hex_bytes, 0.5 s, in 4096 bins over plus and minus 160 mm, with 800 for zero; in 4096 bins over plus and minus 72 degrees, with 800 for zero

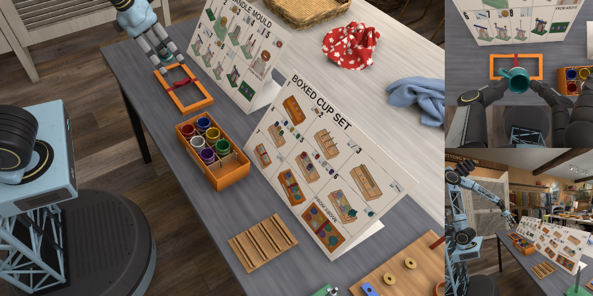R -197 638 890, 35 91 21, 46 3 -89, 38, tips 0 -31 176, 30 126 155, 0 31 179, -30 126 155. Base. Camera 863, 0 80 61, 100 0 0

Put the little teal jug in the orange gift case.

8E2E8F73274980EA38D8B800800800800800800800800800800800800800800800
